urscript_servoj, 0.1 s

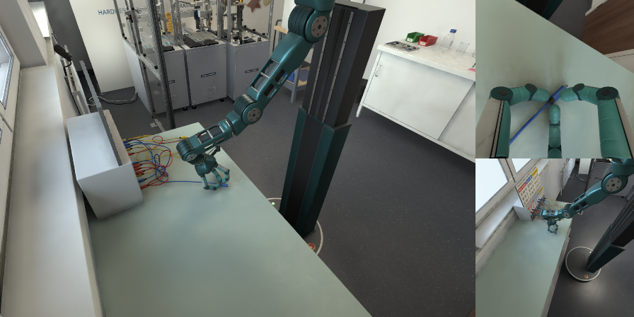R joints 3 33 41 -19 -105 -92, 413 1 11, -44 39 -81, 28 91 29, 21, tips 0 -18 137, 16 9 137, -16 9 136. Torso joints 818. Base. Camera 753 685 792, -40 -65 -64, -86 50 2
servoj([0.0550, 0.5677, 0.7230, -0.3300, -1.8298, -1.6052])
rq_move(219)
set_thumb([0.000, -0.018, 0.137])
set_index([0.016, 0.009, 0.137])
set_middle([-0.016, 0.009, 0.136])
set_torso([0.818])
set_base([0.000, 0.000, 0.0000])

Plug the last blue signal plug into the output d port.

servoj([0.0484, 0.5748, 0.6750, -0.3233, -1.7927, -1.5842])
rq_move(234)
set_thumb([0.000, -0.013, 0.137])
set_index([0.011, 0.006, 0.137])
set_middle([-0.012, 0.007, 0.137])
set_base([0.000, 0.000, -0.0001])
